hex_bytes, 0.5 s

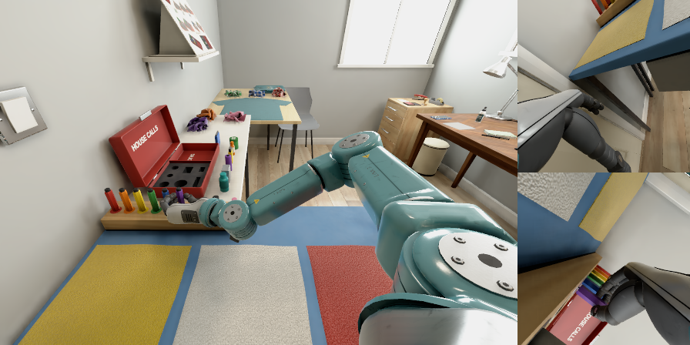R -216 373 463, -41 15 90, -91 0 -41, 14, tips 16 31 125, 21 59 125, 5 60 125. L -248 519 -19, 2 100 -2, 77 -3 -64, 96, tips 15 12 123, 21 -106 124, 4 -106 125. Base. Head -50 32. Camera 1314, 0 53 85, 100 0 0

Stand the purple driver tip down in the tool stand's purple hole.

7FD7D87E8800800800D5A7F873D83480D8778257FE857821800800800800800800000800800800800800800800800800800800800800800
